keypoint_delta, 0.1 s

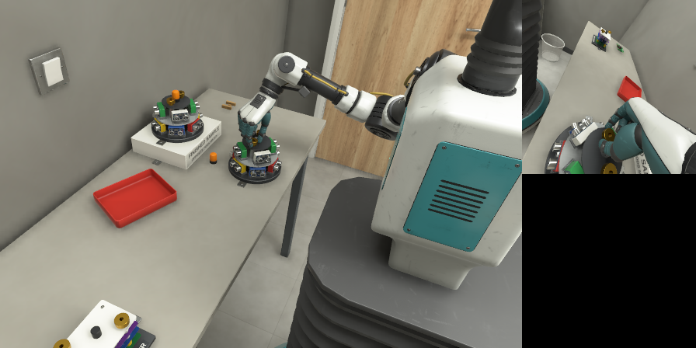R 28 617 920, -1 100 0, -71 -1 -70, 9, tips 15 29 125, 15 63 126, 6 43 75, -10 40 66, -21 39 60. Base. Camera 737, 5 63 78, 100 -7 0

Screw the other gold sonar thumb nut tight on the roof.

R498501500499499491508500510t501511497i501494498m500500497r500500497l500500497 B500500500
